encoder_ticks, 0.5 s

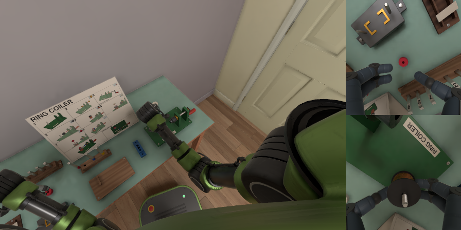R joints -26 9 102 -29 -85 -133, 524 -58 39, -3 1 -100, -91 42 3, 41, tips 0 -30 129, 12 28 130, -12 29 130. L joints 43 -4 124 -17 -83 -157, 343 512 79, 0 0 -100, 35 94 0, 40, tips 0 29 129, 12 -28 130, -12 -28 131. Torso joints 600. Base. Camera 99 -21 792, 51 -17 -84, -32 -95 0
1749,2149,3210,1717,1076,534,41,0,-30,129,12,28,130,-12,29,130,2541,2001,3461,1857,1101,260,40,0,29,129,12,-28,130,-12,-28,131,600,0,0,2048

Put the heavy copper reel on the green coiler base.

1749,2149,3209,1717,1077,535,48,0,-34,131,12,32,131,-12,33,133,2541,2001,3460,1857,1101,261,40,0,29,130,12,-28,130,-12,-28,130,600,0,0,2048
